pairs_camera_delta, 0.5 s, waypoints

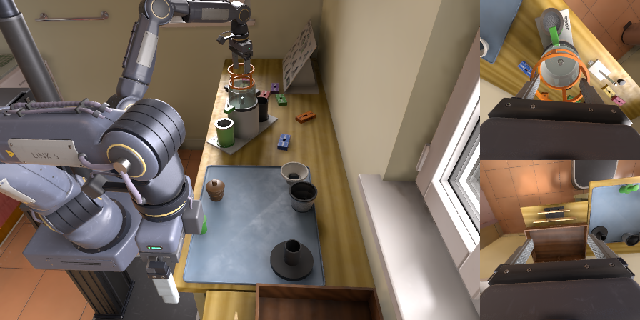R -91 147 498, 4 76 65, 7 -65 76, 110. L 6 -371 1353, 4 76 65, -51 -54 67, 81. Base. Camera 909, -5 -76 -65

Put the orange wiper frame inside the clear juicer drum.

L: position x=+0 y=+17 z=+15 rotation rx=+0.0 ry=+0.4 rz=-0.5 grip=+3 | base forward=+0 left=+0 turn_left=+0.0
